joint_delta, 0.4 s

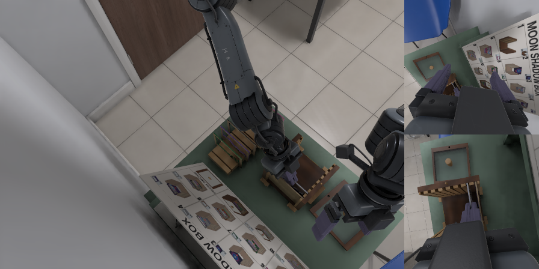R joints 52 -7 -92 57 -44 -14 47, 403 212 111, 0 49 -87, 100 1 0, 2. L joints 4 12 4 125 25 -104 32, 476 363 351, 44 12 -89, 78 -55 31, 94. Torso joints 658. Base. Camera 668 272 1039, -18 -33 -93, -73 68 -10

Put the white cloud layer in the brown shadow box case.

R497497498491505502495514 L500499500500500500499500 B500500500
